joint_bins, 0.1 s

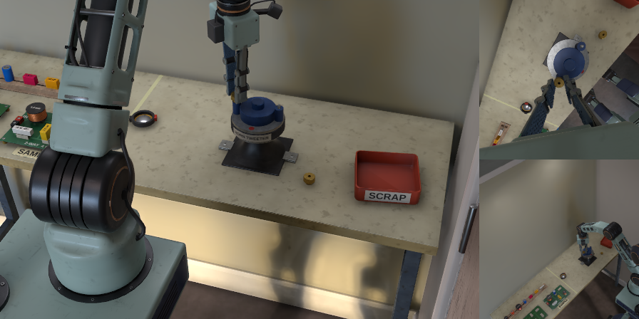R joints -3 36 -9 91 6 53 36, 567 -33 159, 0 0 -100, -69 -72 0, 23. Torso joints 377. Base. Camera -527 -402 944, 72 24 -64, 30 -95 -2

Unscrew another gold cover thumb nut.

135 128 138 128 120 128 88 25 128 128 128 128
